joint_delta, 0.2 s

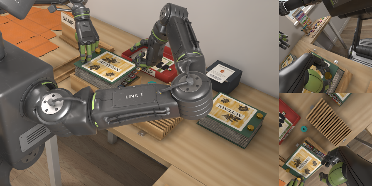R joints 118 57 -100 102 127 -83 133, 433 -157 1021, -6 89 -46, 3 -46 -89, 21, tips 15 29 124, 24 64 125, 6 65 125, -10 40 66, -21 39 60. L joints 94 36 -87 91 127 -79 -67, 427 75 914, 0 -1 -100, 50 86 0, 17, tips 16 -30 124, 24 -63 125, 6 -61 124, -10 -43 56, -22 -42 50. Torso joints 303. Base. Camera -381 -716 1632, 66 43 -62, 59 -80 7

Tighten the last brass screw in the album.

R503498502497503496501499t500500500i500500499m500500500r500500499l500500500 L544570454612431656751510t500504500i500494500m500493500r500501504l500502503 T496 B500500500
